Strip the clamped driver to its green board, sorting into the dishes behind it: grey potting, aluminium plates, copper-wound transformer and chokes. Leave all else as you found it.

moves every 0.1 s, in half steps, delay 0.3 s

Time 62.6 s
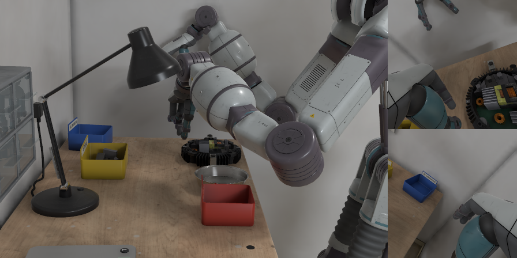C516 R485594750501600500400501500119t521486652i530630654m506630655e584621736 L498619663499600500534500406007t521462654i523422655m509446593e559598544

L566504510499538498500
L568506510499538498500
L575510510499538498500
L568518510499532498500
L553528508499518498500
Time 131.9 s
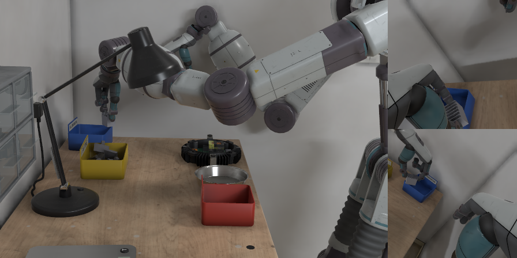C516 R485594750501600501400501500119t521486652i530630654m506630655e584621736 L430615694502600501559499419020t521470653i523415655m509444579e524575596

L490502501
hold
hold
L498520501
L496544501
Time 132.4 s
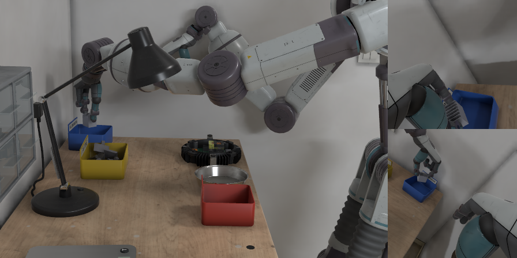C516 R485594750501600500400501500119t521486652i530630654m506630655e584621736 L416617698501600500564499423020t521470653i523415655m509444579e521567609

L498568501
L497572499
L498558501
L500538500t502486497i502515497
L502518499t501495499i501505499
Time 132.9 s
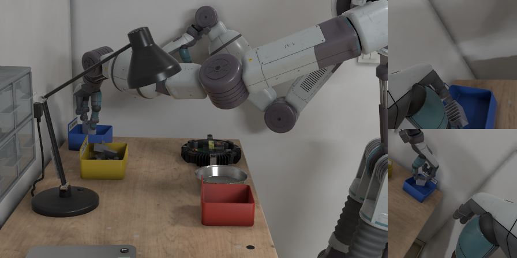C516 R485595750501600500400501500119t521486652i530630654m506630655e584621736 L416627698501600500564500423020t521470653i523415655m509444579e523571612

L502508499t500501500i500499500
hold
Lt500501500
Lt500501500i500500499
Lt500503500i500498500
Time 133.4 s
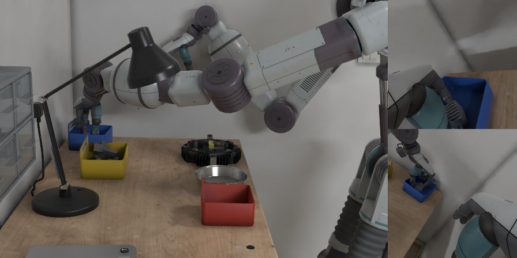C516 R485594750501600500400501500119t521486652i530630654m506630655e584621736 L416634698500600500564500423021t521470653i522414655m509444579e524573614

Lt500504500i499496500
L500496500
L500476500t500501500m500501505
L502454499m500500507
L517436494t500503500i499496500m500500507e493494458
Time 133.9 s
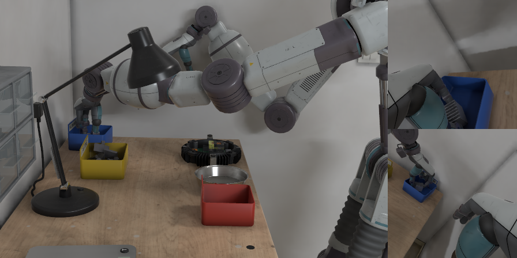C516 R485594750501600500400501500119t521486652i530630654m506630655e584621736 L416635698500600500564500423027t521474653i522410655m509444579e524573614

L539434490500502500500m500500507e497504438
L566452483500510500500m500501506
L590474479499516498500m500501506
L602494478501518497500
L602498478501520497500
